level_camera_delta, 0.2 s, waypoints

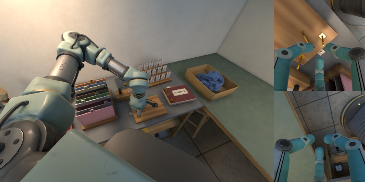R 583 383 -228, 0 100 0, -89 0 46, 22, tips 0 -19 147, 16 9 146, -16 9 146. L 8 540 326, 0 100 1, 4 1 -100, 27, tips 0 22 146, 19 -11 147, -18 -10 147. Base. Head 28 48. Camera 624, 0 75 66, 100 0 0

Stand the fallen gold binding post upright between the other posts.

R500500500500500500501t500500500i500500500m500500500 L496495517500484500500t500500500i501500500m500500500 B500500500 E500500
